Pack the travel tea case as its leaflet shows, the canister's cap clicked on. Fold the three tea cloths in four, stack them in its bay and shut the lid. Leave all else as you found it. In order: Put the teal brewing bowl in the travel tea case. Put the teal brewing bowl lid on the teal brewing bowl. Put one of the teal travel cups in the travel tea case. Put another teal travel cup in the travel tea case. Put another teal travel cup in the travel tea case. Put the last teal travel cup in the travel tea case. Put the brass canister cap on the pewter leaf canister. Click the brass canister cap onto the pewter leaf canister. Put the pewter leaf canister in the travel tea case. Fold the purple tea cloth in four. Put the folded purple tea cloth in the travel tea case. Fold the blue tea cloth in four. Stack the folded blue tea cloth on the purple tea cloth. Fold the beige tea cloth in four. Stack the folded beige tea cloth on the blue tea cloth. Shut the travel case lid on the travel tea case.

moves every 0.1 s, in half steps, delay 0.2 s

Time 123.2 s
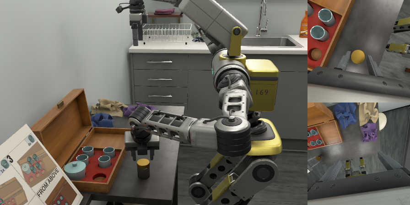C522 R482571599500600500514500599110e544533631 L488650485498591542600501503035e547594420

L502502498468508500500
L502502498468508500483
L500500498468508500500e456508518
L500502498470508502500
L500506498478506501500
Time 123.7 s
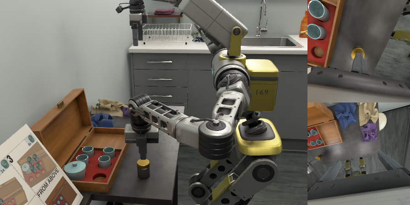C522 R482571599500600500514500599110e544533631 L488649485500599511600500494000e535598424

L500512500488502500500
L500514500
L502512500
hold
L500502500
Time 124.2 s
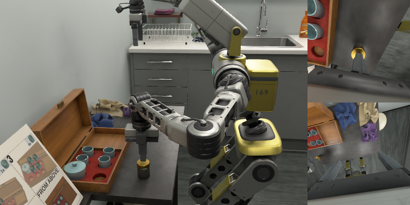C522 R482571599500600500514500599110e544533631 L488652484500600500600500492000e530599426

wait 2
L500502500
L500506500
L500508498
L500508498
L500508500
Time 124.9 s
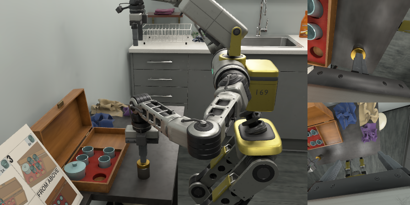C522 R482571599500600500514500599110e544533631 L488653484500600500600500492000e530599426

L500512500
L500514500
L500518500
L500520500
L500524500
L500528500
L500530500
